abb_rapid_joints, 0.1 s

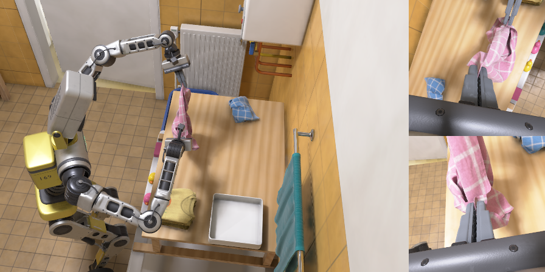R joints 71 39 -54 103 -96 64 -14, 517 -46 1033, 36 69 -62, 92 -38 11, 3. L joints 132 17 -124 44 -27 84 -87, 573 106 1218, 20 -49 -85, -90 26 -36, 2. Torso joints 360. Base. Camera 180 -1132 2484, 24 58 -78, 94 -33 4
T_ROB_R: MoveAbsJ [70.5,39.2,-54.3,103.0,-95.6,64.1,-13.7], vmax, fine, tool0;
T_ROB_R: g_MoveTo 2.9;
T_ROB_L: MoveAbsJ [132.1,16.7,-123.6,43.8,-26.7,84.2,-87.4], vmax, fine, tool0;
T_ROB_L: g_MoveTo 1.8;
Set_torso [359.5];
Set_base [0.0,0.0,0.0];

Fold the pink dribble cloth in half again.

T_ROB_R: MoveAbsJ [67.5,37.6,-54.5,102.8,-98.0,59.8,-7.9], vmax, fine, tool0;
T_ROB_R: g_MoveTo 1.6;
T_ROB_L: MoveAbsJ [133.2,13.9,-123.0,39.2,-28.6,87.2,-90.9], vmax, fine, tool0;
T_ROB_L: g_MoveTo 0.3;
